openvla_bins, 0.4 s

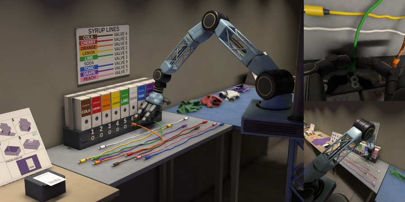R -7 115 2579, -25 96 16, -57 -1 -82, 17, tips 0 -22 157, 30 123 159, 0 19 160, -30 121 160. Base. Camera 781, 0 -97 -24

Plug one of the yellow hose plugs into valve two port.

144 107 84 128 116 125 29 128 129 128 128 129 127 128 128 128 128 130 127 128 128 128
